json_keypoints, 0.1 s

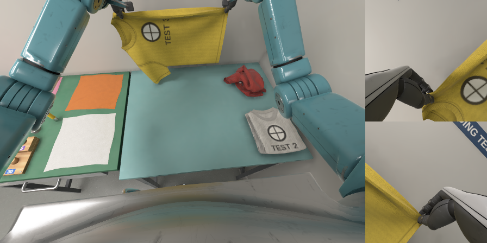R 725 -235 348, 50 0 -87, 87 0 50, 0, tips 16 37 125, 21 51 126, 5 49 125. L 727 150 346, 50 0 -87, -87 0 -50, 0, tips 14 -36 125, 21 -50 125, 4 -48 125. Base. Head -6 60. Camera 124 -7 578, 50 -5 -87, -10 -99 0
{"right": {"points": [665.8, -235.3, 451.8, 716.8, -234.7, 342.7, 734.1, -234.8, 352.7], "thumb": [16.1, 36.6, 124.6], "index": [21.2, 51.5, 126.0], "middle": [4.8, 48.9, 124.7]}, "left": {"points": [666.9, 150.0, 450.6, 717.9, 150.2, 341.5, 735.2, 150.1, 351.4], "thumb": [14.3, -35.8, 124.8], "index": [21.1, -49.7, 125.3], "middle": [3.5, -47.9, 125.1]}, "base": [0.0, 0.0, 0.000], "head": [-0.105, 1.049]}

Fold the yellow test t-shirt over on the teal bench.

{"right": {"points": [661.6, -235.8, 449.8, 712.7, -235.3, 340.7, 730.0, -235.4, 350.7], "thumb": [20.1, 76.3, 102.3], "index": [18.2, 22.9, 110.5], "middle": [5.1, 37.3, 117.0]}, "left": {"points": [663.9, 150.3, 448.5, 714.9, 150.5, 339.5, 732.2, 150.4, 349.4], "thumb": [20.7, -76.8, 103.0], "index": [18.2, -24.0, 110.8], "middle": [5.2, -35.4, 117.4]}}
